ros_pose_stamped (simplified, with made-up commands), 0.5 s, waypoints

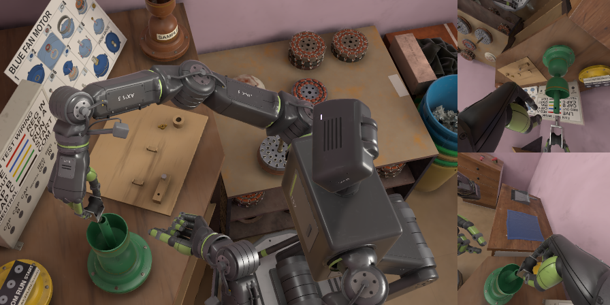R 566 -64 408, -12 7 -99, 49 87 1, 21, tips 16 22 125, 14 70 125, 6 45 62, -10 43 56, -22 42 51. L 445 4 345, 85 -52 -5, 32 43 85, 3, tips 15 -34 124, 16 -60 126, 6 -44 74, -10 -40 66, -21 -39 60. Base. Camera 431 459 1433, -15 -48 -86, -97 25 3
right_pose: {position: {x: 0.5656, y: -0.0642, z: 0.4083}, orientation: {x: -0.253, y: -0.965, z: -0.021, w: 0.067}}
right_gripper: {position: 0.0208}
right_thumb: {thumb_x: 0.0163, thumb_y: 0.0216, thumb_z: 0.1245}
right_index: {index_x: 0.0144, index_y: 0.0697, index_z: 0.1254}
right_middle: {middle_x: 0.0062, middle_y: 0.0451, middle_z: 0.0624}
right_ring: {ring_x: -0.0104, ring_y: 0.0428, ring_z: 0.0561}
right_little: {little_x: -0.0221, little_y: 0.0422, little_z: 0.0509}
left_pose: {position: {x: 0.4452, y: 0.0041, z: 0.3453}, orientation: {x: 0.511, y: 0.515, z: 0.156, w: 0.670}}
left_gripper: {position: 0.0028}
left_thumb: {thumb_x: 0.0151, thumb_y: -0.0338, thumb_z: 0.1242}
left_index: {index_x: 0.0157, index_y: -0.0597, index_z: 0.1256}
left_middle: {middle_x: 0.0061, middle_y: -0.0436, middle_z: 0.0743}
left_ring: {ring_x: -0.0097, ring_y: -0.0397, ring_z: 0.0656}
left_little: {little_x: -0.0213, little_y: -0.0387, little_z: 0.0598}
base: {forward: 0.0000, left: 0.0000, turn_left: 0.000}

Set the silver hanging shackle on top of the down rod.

right_pose: {position: {x: 0.5593, y: -0.0652, z: 0.4087}, orientation: {x: -0.240, y: -0.968, z: -0.026, w: 0.067}}
right_gripper: {position: 0.0058}
right_thumb: {thumb_x: 0.0155, thumb_y: 0.0337, thumb_z: 0.1225}
right_index: {index_x: 0.0159, index_y: 0.0580, index_z: 0.1227}
right_middle: {middle_x: 0.0062, middle_y: 0.0443, middle_z: 0.0630}
right_ring: {ring_x: -0.0107, ring_y: 0.0423, ring_z: 0.0559}
right_little: {little_x: -0.0214, little_y: 0.0414, little_z: 0.0516}
left_pose: {position: {x: 0.4449, y: 0.0040, z: 0.3454}, orientation: {x: 0.511, y: 0.515, z: 0.156, w: 0.670}}
left_gripper: {position: 0.0030}
left_thumb: {thumb_x: 0.0150, thumb_y: -0.0339, thumb_z: 0.1241}
left_index: {index_x: 0.0152, index_y: -0.0599, index_z: 0.1258}
left_middle: {middle_x: 0.0058, middle_y: -0.0439, middle_z: 0.0740}
left_little: {little_x: -0.0209, little_y: -0.0388, little_z: 0.0592}
base: {forward: 0.0000, left: -0.0001, turn_left: 0.000}
